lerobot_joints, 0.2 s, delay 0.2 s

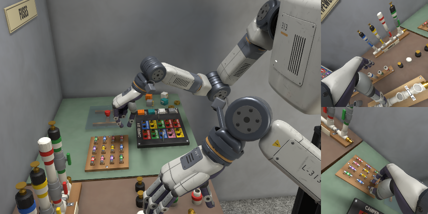R joints 23 22 -21 105 15 -84 25, 579 -199 102, 0 0 -100, 100 0 0, 4, tips 15 33 124, 16 60 125, 6 44 74, -10 40 66, -22 40 59. L joints 16 53 -11 130 42 -89 37, 471 298 204, 0 0 -100, -100 0 0, 96, tips 15 12 123, 21 -106 124, 4 -106 125, -13 -107 122, -28 -104 102. Torso joints 751. Base. Camera 557 707 629, -10 -88 -46, -99 11 0
{"right_j1.pos": 23.2, "right_j2.pos": 21.8, "right_j3.pos": -21.4, "right_j4.pos": 105.0, "right_j5.pos": 14.6, "right_j6.pos": -84.0, "right_j7.pos": 25.2, "right_grip.pos": 4, "right_thumb_x.pos": 14.9, "right_thumb_y.pos": 33.2, "right_thumb_z.pos": 124.3, "right_index_x.pos": 15.6, "right_index_y.pos": 59.9, "right_index_z.pos": 125.1, "right_middle_x.pos": 6.2, "right_middle_y.pos": 43.6, "right_middle_z.pos": 74.0, "right_ring_x.pos": -10.0, "right_ring_y.pos": 40.4, "right_ring_z.pos": 65.9, "right_little_x.pos": -21.5, "right_little_y.pos": 39.5, "right_little_z.pos": 59.1, "left_j1.pos": 15.5, "left_j2.pos": 53.4, "left_j3.pos": -10.9, "left_j4.pos": 130.3, "left_j5.pos": 41.6, "left_j6.pos": -88.7, "left_j7.pos": 37.3, "left_grip.pos": 100, "left_thumb_x.pos": 15.0, "left_thumb_y.pos": 12.0, "left_thumb_z.pos": 123.1, "left_index_x.pos": 21.1, "left_index_y.pos": -105.7, "left_index_z.pos": 124.2, "left_middle_x.pos": 4.0, "left_middle_y.pos": -106.2, "left_middle_z.pos": 125.3, "left_ring_x.pos": -12.5, "left_ring_y.pos": -106.9, "left_ring_z.pos": 121.5, "left_little_x.pos": -28.1, "left_little_y.pos": -104.4, "left_little_z.pos": 102.2, "t1.pos": 751.4, "forward.pos": 0.0, "left.pos": 0.0, "turn_left.pos": 0.0}

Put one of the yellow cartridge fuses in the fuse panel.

{"right_j1.pos": 25.4, "right_j2.pos": 18.5, "right_j3.pos": -23.7, "right_j4.pos": 95.8, "right_j5.pos": 12.0, "right_j6.pos": -77.6, "right_j7.pos": 24.9, "right_grip.pos": 6, "right_thumb_x.pos": 14.8, "right_thumb_y.pos": 32.0, "right_thumb_z.pos": 124.7, "right_index_x.pos": 15.0, "right_index_y.pos": 61.9, "right_index_z.pos": 125.4, "right_middle_x.pos": 6.2, "right_middle_y.pos": 43.5, "right_middle_z.pos": 74.0, "right_ring_x.pos": -10.1, "right_ring_y.pos": 40.4, "right_ring_z.pos": 66.0, "right_little_x.pos": -21.3, "right_little_y.pos": 39.6, "right_little_z.pos": 59.3, "left_j1.pos": 15.5, "left_j2.pos": 53.4, "left_j3.pos": -11.0, "left_j4.pos": 130.3, "left_j5.pos": 41.6, "left_j6.pos": -88.7, "left_j7.pos": 37.3, "left_grip.pos": 100, "left_thumb_x.pos": 15.0, "left_thumb_y.pos": 12.0, "left_thumb_z.pos": 123.1, "left_index_x.pos": 21.1, "left_index_y.pos": -105.6, "left_index_z.pos": 124.2, "left_middle_x.pos": 4.0, "left_middle_y.pos": -106.2, "left_middle_z.pos": 125.3, "left_ring_x.pos": -12.6, "left_ring_y.pos": -106.9, "left_ring_z.pos": 121.5, "left_little_x.pos": -28.2, "left_little_y.pos": -104.4, "left_little_z.pos": 102.2, "t1.pos": 751.4, "forward.pos": 0.0, "left.pos": -0.1, "turn_left.pos": 0.0}
